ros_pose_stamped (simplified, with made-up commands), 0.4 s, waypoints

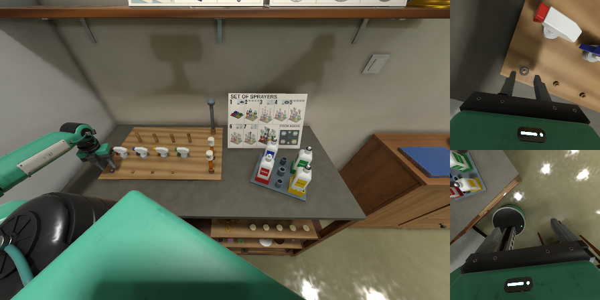R 452 -365 1293, 0 0 -100, 0 -100 0, 110. L 240 748 918, 0 0 -100, 69 -73 0, 40. Base. Head 29 46. Camera 123 40 1489, 61 34 -72, 49 -87 0
right_pose: {position: {x: 0.4515, y: -0.3652, z: 1.2933}, orientation: {x: 1.000, y: 0.000, z: -0.001, w: 0.000}}
right_gripper: {position: 0.1100}
left_pose: {position: {x: 0.2400, y: 0.7476, z: 0.9178}, orientation: {x: 0.930, y: 0.369, z: 0.001, w: 0.002}}
left_gripper: {position: 0.0396}
base: {forward: 0.0000, left: 0.0000, turn_left: 0.000}
head: {pan: 0.508, tilt: 0.799}

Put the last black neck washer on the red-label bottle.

right_pose: {position: {x: 0.4517, y: -0.3651, z: 1.2933}, orientation: {x: 1.000, y: 0.000, z: -0.002, w: -0.001}}
left_pose: {position: {x: 0.2392, y: 0.7481, z: 0.8879}, orientation: {x: 0.928, y: 0.373, z: -0.001, w: 0.002}}
base: {forward: 0.0001, left: 0.0000, turn_left: 0.000}
